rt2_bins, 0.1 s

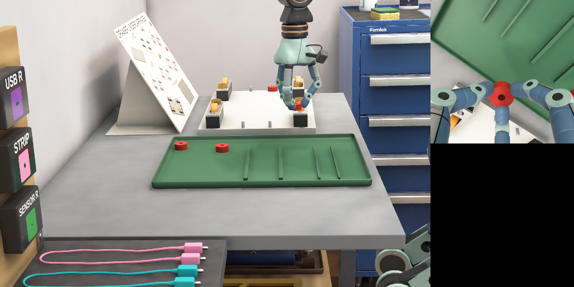R 358 147 861, 1 1 -100, 96 27 1, 23, tips 0 -20 146, 17 10 146, -17 10 145. Base. Camera 217 1754 1238, 19 -94 -28, -98 -19 -4

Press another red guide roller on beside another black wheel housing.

0 141 112 129 128 128 108 241 128 128 128 128 128 128 128 128 128 128 128 128
